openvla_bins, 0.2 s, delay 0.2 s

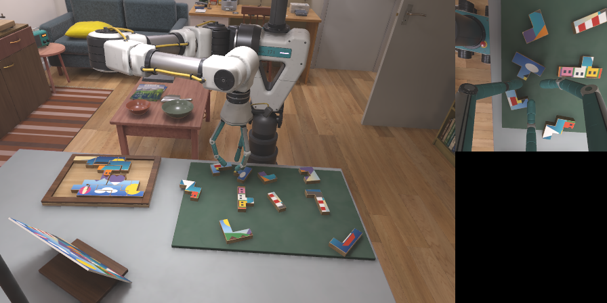R 15 33 908, -5 82 58, -47 49 -73, 34, tips 0 -24 199, 20 12 199, -20 12 199. Base. Camera 615, 4 -82 -58

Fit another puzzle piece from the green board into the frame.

147 135 130 129 123 124 50 128 128 128 128 128 128 128 128 128 128 128 128
